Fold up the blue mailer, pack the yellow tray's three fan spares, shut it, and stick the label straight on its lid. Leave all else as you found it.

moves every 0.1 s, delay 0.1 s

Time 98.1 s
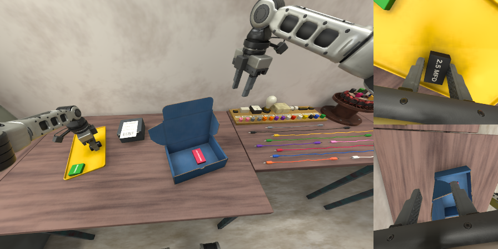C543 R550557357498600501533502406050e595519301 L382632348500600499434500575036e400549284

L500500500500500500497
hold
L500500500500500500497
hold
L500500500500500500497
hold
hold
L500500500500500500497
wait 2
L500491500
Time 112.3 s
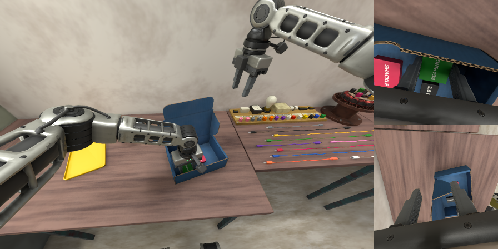C543 R550557357498600501533502406050e594519301 L501631317500600499406500465047e436548300

L500503500
hold
hold
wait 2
R477500497500500500490 L500484500
R454501493 L500468500
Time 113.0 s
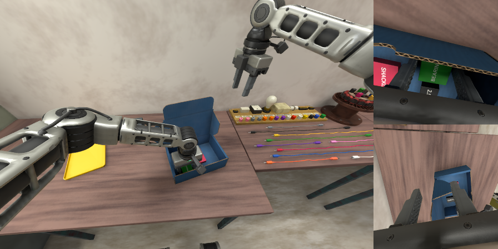C543 R549557357498600501533502406050e593519302 L501632317500600499406500465061e436548300

R443501491 L500461500
R445501491 L500462499500500500530
R446501491500499500500e465495513 L500462500e492477502
R447502492 L496464499e491478501
R457508493 L482473498e481482498
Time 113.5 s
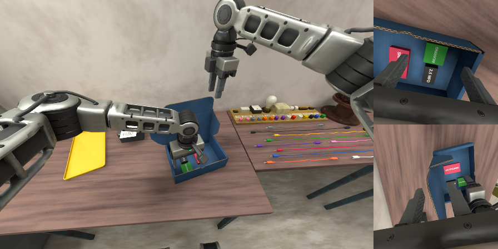C543 R523558353499600501534502406040e579518308 L501613317500600500406500465091e433539301

R469516495 L469483497e469486494
R484522498 L461490496
R495524500500500500460 L458493496
R501516500 L458495496
L458495496
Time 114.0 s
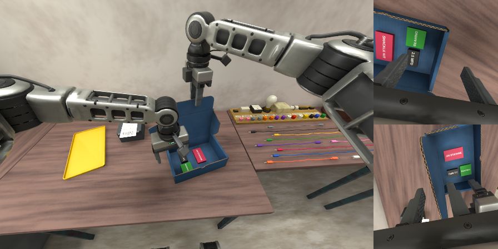C543 R509565350499600501534501406022e569521311 L485603315500600500406500465091e417531297

L458495496
R500501500 L458495496e464493477
R500503500 L458494496e467493475
R500506500 L461494496500500500500e470493475
L476497497
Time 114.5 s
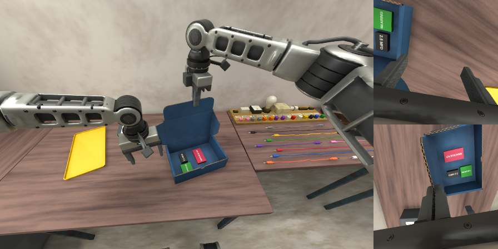C543 R509567350499600501534502406002e570522311 L462601313500600500406500465091e398529285

L492500500
hold
L500500501
L498499503
L486496516
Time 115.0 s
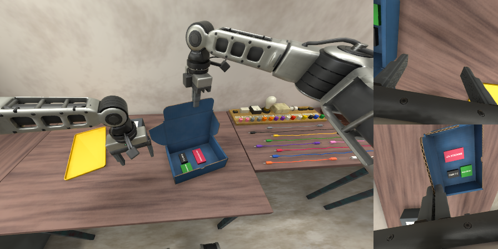C543 R509568351499600502534502406002e570522311 L456601312500600500406500466091e393529281

L474493531
L474494543
L484498546
L503500538
L518501526
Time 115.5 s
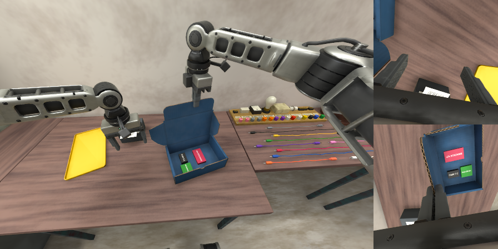C543 R509568351499600502534502406002e570522311 L446598329501600500406500465091e393529282

L523500505e517498513
L520500488e505496504
L517500478502500501500e499496499
L517501476505500501500
L521501479507500503500
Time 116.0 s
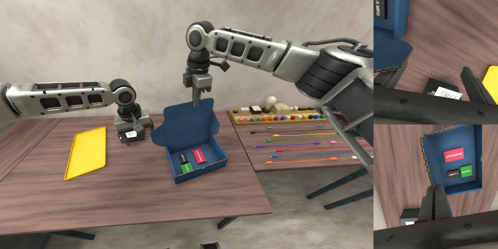C543 R509568350499600501535501406002e570522311 L456598330500600501406500465090e400528287

L525500484510501504500
L529500491512501504500
L530500499513501504500
L528499508513501505500
L526499514512500504500e530496516
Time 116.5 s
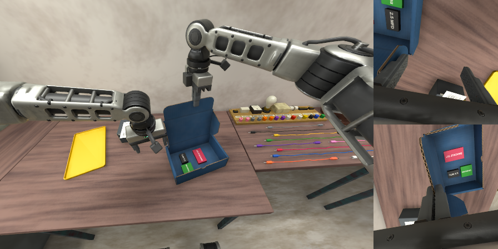C543 R509567350499600501535501406002e570522311 L469597323493598519406501465090e406526292

L521499520508500503500
L516500524
L510500523502500500500
L505501518
L501501511
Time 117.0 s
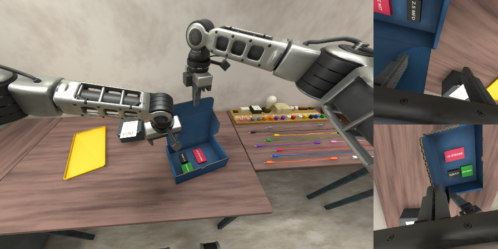C543 R509567351499600502535502406002e570522311 L478597333488594531406500465090e418526298

hold
L499500502500500500500
hold
hold
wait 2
L499501499
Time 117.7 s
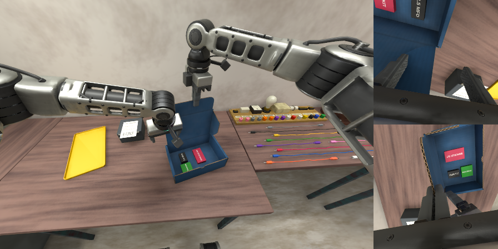C543 R509567351499600502534502406002e570522311 L479597335489594532406501466091e419526298

L499500487
L499499473499500500460
L500498465495500499460e493496497
L501500464491500496460e491497496
L504506469492501492460e483507493
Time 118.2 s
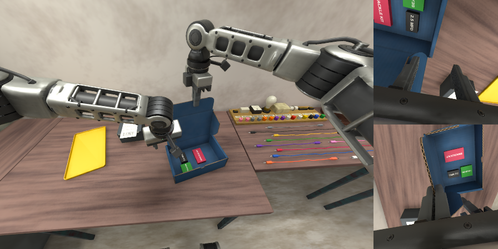C543 R509568351499600502534502406002e570523311 L479597324490596528406500466050e416526297

L506514475496502487460e479515491
L508519483500503485484
L509520490503503483500
L509522492504504483500
L508522493504504484500
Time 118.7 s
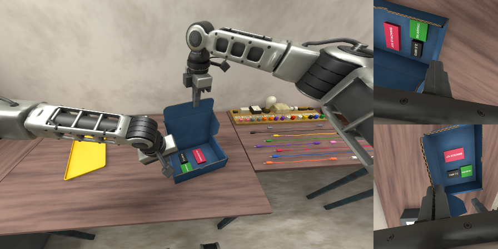C543 R509568351499600502534502406002e570522311 L483605313516595526408524470000e406533292

L507522494503503487500
L506521495502502490500
L503518498501501494500
L501515500
L499510500
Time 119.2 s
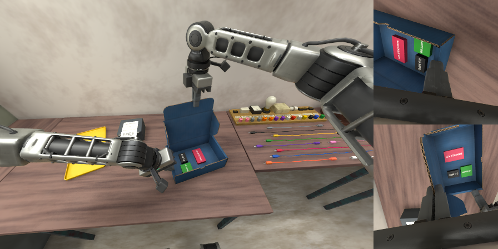C543 R509568351499600502534502406002e570523312 L486615311535589529413543476000e399545285

hold
hold
R499504501507500503500
R499503502515500506500
R499503503518500507500
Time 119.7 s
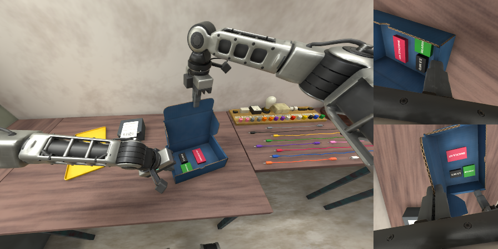C543 R509568351496600509534510406002e572523311 L486615311536589529413543476000e398545284

R498504505519500507500
R498505506519500507500
R498506506520500507500
R498507507520500507500
R499508507519500507500
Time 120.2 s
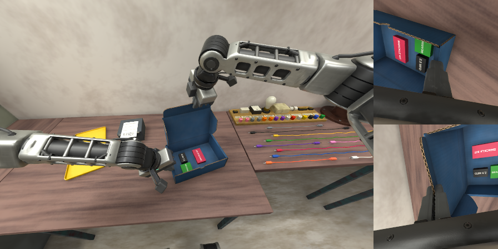C543 R508570352484590541530544416002e584526308 L486615311536589529413543476000e398545284

R499509507519500507500
R499510507519500507500
R499511507518500506500
R498512507518501506500e508518495
R499512506518501506500e507519495 Le504502503
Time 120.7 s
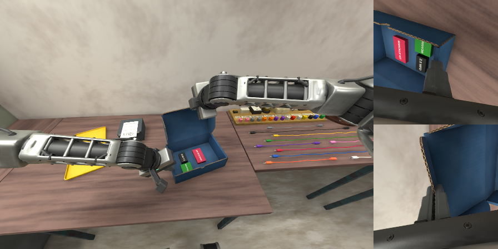C543 R507574355473564572522577440002e593535303 L486615311536588529413543476000e398545284

R500511504518501506500
R500511502517501506500
R501510500517501506500
R501509499517501506500
R501509499517501506500
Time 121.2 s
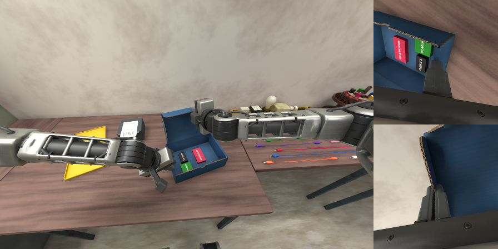C543 R507577355466533588511595469002e596548299 L486614311536588529413543476000e398544284

R501510500517501506500
R501510501518501506500
R501510501517502506500e494523494
R501509501516502506500e492519496
R501506501509502504500
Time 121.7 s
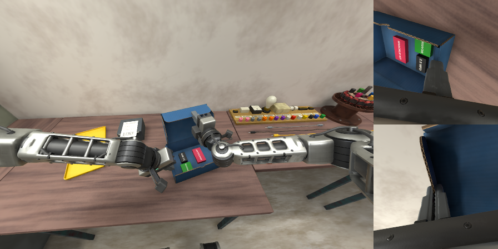C543 R507581354464497593499600503002e595560294 L486614311536588529413543476000e398544284

R501504502503502501500
hold
R501502502498502499500
R501499501491502497500
R502496501485502495500
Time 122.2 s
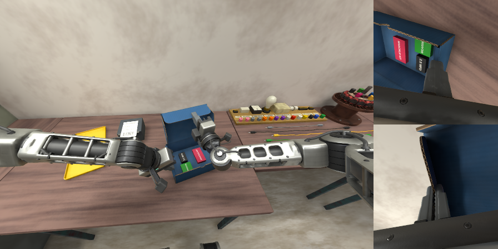C543 R507581354464496593499600504002e595561294 L486614311536588529413543476000e398544284

R502494500482502494500
R502494499481502494500
R502493499481501493500
R502493498482501493500e499472510 L497509500499500501500
R502493498482501494500 L490502503499500497500
